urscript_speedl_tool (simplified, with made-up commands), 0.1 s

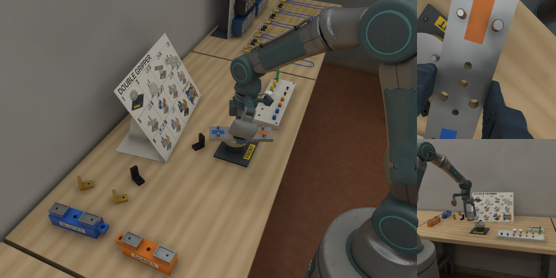R 121 692 768, 1 100 -2, 1 -2 -100, 56. Base. Camera 1695, 2 67 74, 100 -3 0

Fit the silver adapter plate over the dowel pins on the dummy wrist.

speedl(in_tool([0.044, -0.094, -0.009, -0.04, 0.04, -1.33]), a=5)
rq_move(125)
set_base([0.000, 0.000, 0.00])
